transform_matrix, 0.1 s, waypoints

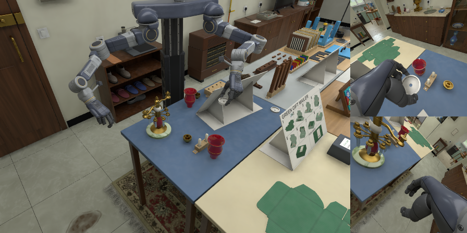R 438 -554 150, 0 1 -100, 77 64 1, 36, tips 15 21 124, 23 72 126, 6 72 125, -10 40 66, -22 39 59. L 576 49 253, -5 -40 -91, -99 12 0, 35, tips 15 -13 124, 15 -80 125, 6 -45 62, -10 -43 56, -22 -42 51. Base. Camera 1410 -500 917, -74 25 -63, 32 95 0
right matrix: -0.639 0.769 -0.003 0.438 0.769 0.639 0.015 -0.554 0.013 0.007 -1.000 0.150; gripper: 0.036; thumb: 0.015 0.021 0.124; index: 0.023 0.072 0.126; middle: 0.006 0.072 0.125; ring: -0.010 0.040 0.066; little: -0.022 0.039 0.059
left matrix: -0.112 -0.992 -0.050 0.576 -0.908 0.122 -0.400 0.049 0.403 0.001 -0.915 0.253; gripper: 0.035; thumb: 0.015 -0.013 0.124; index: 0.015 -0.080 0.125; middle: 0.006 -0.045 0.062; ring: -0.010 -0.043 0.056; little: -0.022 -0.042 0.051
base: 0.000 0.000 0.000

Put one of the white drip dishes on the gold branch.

right matrix: -0.637 0.770 -0.010 0.438 0.770 0.638 0.013 -0.554 0.017 0.000 -1.000 0.150; gripper: 0.037; thumb: 0.015 0.021 0.125; little: -0.021 0.039 0.060
left matrix: -0.114 -0.992 -0.049 0.563 -0.907 0.124 -0.403 -0.055 0.406 -0.001 -0.914 0.263; gripper: 0.019; thumb: 0.016 -0.028 0.122; index: 0.016 -0.065 0.123; middle: 0.006 -0.044 0.063; little: -0.021 -0.040 0.052
